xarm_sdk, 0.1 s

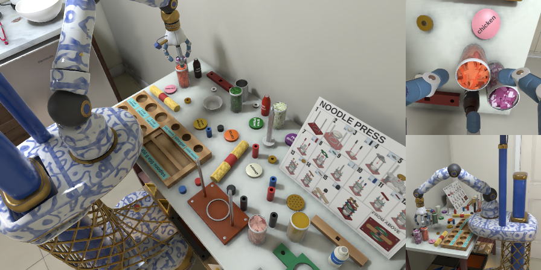R 555 198 145, 1 -1 -100, 42 91 0, 64, tips 0 -40 147, 35 20 147, -35 20 147. Base. Camera 31 -720 878, 34 54 -77, 77 -63 -10
arm.set_servo_cartesian([554.5, 198.3, 145.4, -179.8, 0.9, 155.3])
arm.set_gripper_position(386)
arm.move_thumb(0.0, -40.3, 146.6)
arm.move_index(34.8, 19.9, 146.5)
arm.move_middle(-34.8, 20.3, 146.7)
base.move(0.0, 0.0, 0.0)

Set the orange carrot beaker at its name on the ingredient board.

arm.set_servo_cartesian([554.6, 198.5, 138.2, -179.8, 0.9, 155.4])
arm.set_gripper_position(390)
arm.move_thumb(0.0, -40.8, 146.9)
arm.move_index(35.1, 20.1, 146.6)
arm.move_middle(-35.1, 20.5, 146.8)
base.move(-0.1, 0.0, 0.0)
